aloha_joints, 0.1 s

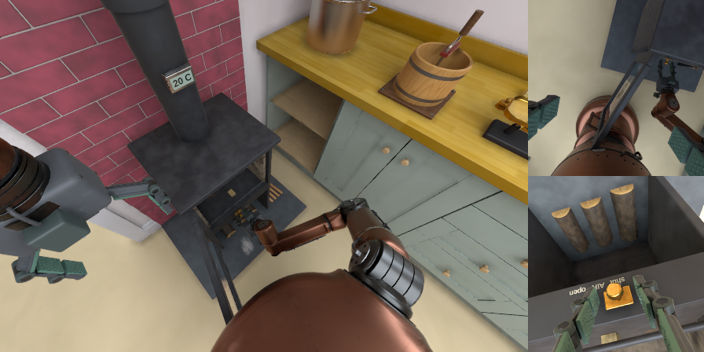R joints 28 46 -58 113 -14 -64 81, 615 -199 401, 68 0 -73, 0 100 0, 51. L joints 153 61 -94 92 -47 100 -117, 507 64 1036, 0 0 -100, 0 -100 0, 138. Torso joints 113. Camera 287 -47 1380, 37 -35 -86, -69 -73 0
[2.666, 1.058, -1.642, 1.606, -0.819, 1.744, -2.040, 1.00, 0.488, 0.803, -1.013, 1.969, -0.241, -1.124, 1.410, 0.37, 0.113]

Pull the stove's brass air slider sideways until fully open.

[2.666, 1.058, -1.642, 1.606, -0.818, 1.744, -2.040, 1.00, 0.487, 0.802, -1.013, 1.961, -0.242, -1.117, 1.411, 0.08, 0.113]
